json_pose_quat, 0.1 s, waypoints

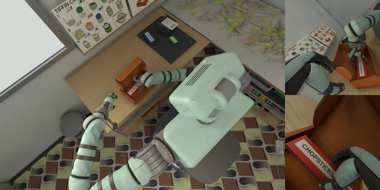R 468 7 827, -1 0 -100, 99 12 -1, 45, tips 13 9 105, 18 67 105, 3 67 105. L 399 210 1011, 21 -27 -94, -57 75 -35, 36, tips 13 -15 104, 18 -63 106, 4 -63 105. Base. Camera 67 208 1764, 32 -17 -93, -66 -75 -9
{"right": {"position": [0.468, 0.007, 0.827], "rotation": [0.002, -0.662, -0.750, 0.004], "gripper": 0.045, "thumb": [0.013, 0.009, 0.105], "index": [0.018, 0.067, 0.105], "middle": [0.003, 0.067, 0.105]}, "left": {"position": [0.399, 0.210, 1.011], "rotation": [0.056, -0.313, 0.933, -0.166], "gripper": 0.036, "thumb": [0.013, -0.015, 0.104], "index": [0.018, -0.063, 0.106], "middle": [0.004, -0.063, 0.105]}, "base": [0.000, 0.000, 0.000]}

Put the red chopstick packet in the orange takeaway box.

{"right": {"position": [0.475, 0.008, 0.792], "rotation": [0.002, -0.662, -0.750, 0.003], "gripper": 0.030, "thumb": [0.014, 0.020, 0.104], "index": [0.018, 0.059, 0.104], "middle": [0.003, 0.063, 0.104]}, "left": {"thumb": [0.014, -0.014, 0.104], "index": [0.018, -0.064, 0.105]}}
